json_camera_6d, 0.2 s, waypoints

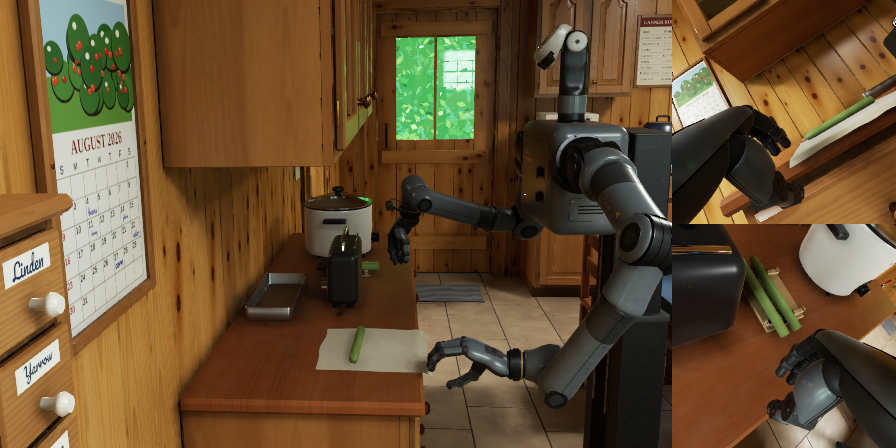R 197 105 2139, 11 99 -9, -37 12 92, 31, tips 17 23 124, 26 70 125, 6 70 125, -15 70 121. L 226 311 1494, -75 57 33, 63 77 11, 48, tips 17 -15 124, 26 -79 125, 6 -79 125, -15 -79 121. Base. Camera 1519, -2 -98 -20
{"right": {"position": [0.197, 0.105, 2.139], "rotation": [-0.923, 0.064, -0.379, -0.369, 0.125, 0.921], "gripper": 0.031, "thumb": [0.017, 0.023, 0.124], "index": [0.026, 0.070, 0.125], "middle": [0.006, 0.070, 0.125], "ring": [-0.015, 0.070, 0.121]}, "left": {"position": [0.226, 0.311, 1.494], "rotation": [0.193, -0.292, 0.937, 0.628, 0.770, 0.111], "gripper": 0.048, "thumb": [0.017, -0.015, 0.124], "index": [0.026, -0.079, 0.125], "middle": [0.006, -0.079, 0.125], "ring": [-0.015, -0.079, 0.121]}, "base": [0.000, 0.000, 0.000]}

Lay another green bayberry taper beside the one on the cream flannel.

{"right": {"position": [0.189, 0.095, 2.186], "rotation": [-0.970, 0.050, -0.237, -0.228, 0.141, 0.963], "gripper": 0.031, "thumb": [0.016, 0.023, 0.124], "index": [0.026, 0.070, 0.125], "middle": [0.006, 0.070, 0.125], "ring": [-0.015, 0.070, 0.121]}, "left": {"position": [0.226, 0.311, 1.494], "rotation": [0.192, -0.291, 0.937, 0.628, 0.770, 0.110], "gripper": 0.048, "thumb": [0.017, -0.014, 0.124], "index": [0.026, -0.079, 0.125], "middle": [0.006, -0.080, 0.124], "ring": [-0.015, -0.079, 0.121]}, "base": [0.000, 0.000, 0.000]}
